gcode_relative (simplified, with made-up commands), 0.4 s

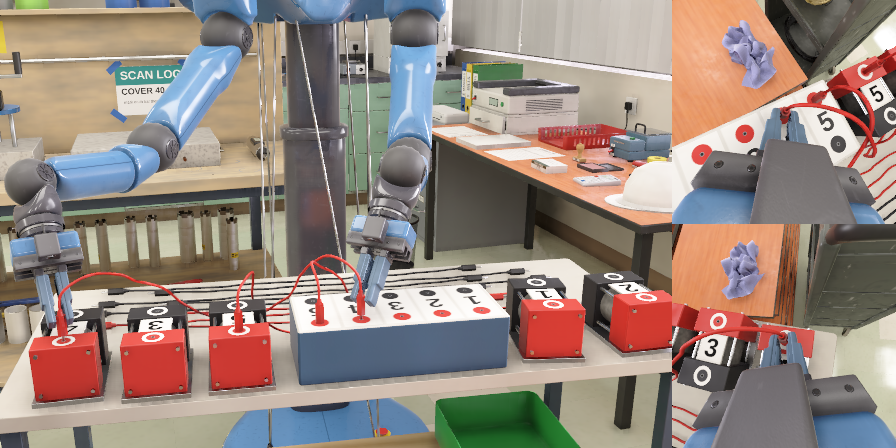R 759 -482 964, 61 22 -76, 34 -94 0, 13. L 762 -32 964, 53 -38 -76, -57 -82 1, 13. Base. Camera 1793 -228 1399, -95 14 -29, 15 99 -1

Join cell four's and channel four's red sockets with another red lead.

T1 G91 G1 X0.4 Y0.9 Z-16.6 A-0.3 B1.0 C0.0 S0.0
T2 G91 G1 X1.0 Y-0.5 Z-17.8 A0.6 B0.8 C0.1 S0.2
